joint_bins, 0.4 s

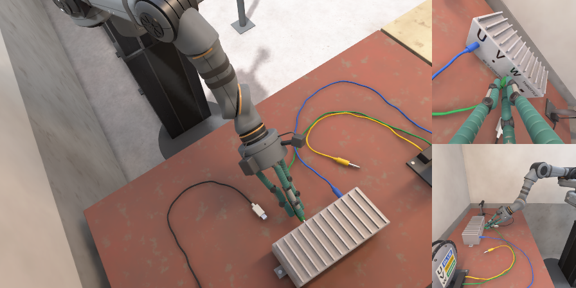R joints 59 -82 76 82 45 -37 84, 746 21 54, 78 -1 -62, 62 -1 78, 17. Torso joints 879. Camera 880 -147 789, -48 12 -87, 52 84 -16

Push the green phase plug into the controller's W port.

119 140 131 119 127 135 121 1 128
